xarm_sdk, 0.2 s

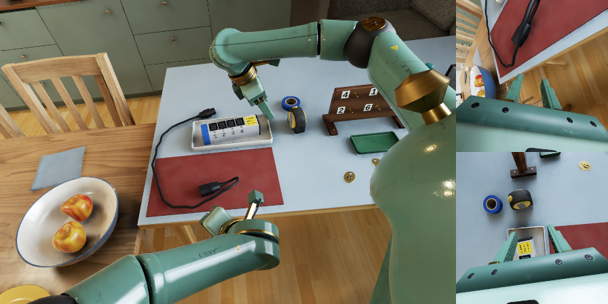R 534 -434 122, -31 -30 -90, -69 72 0, 61. L 486 -90 35, 68 -18 -72, -72 2 -69, 36. Camera 249 94 615, 43 -51 -75, -82 -56 -10
right.set_servo_cartesian([534.5, -434.3, 122.4, -179.9, -25.8, -136.0])
right.set_gripper_position(471)
left.set_servo_cartesian([486.3, -90.2, 34.6, -136.1, -6.4, -97.9])
left.set_gripper_position(281)

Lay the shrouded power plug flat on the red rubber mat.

finish()
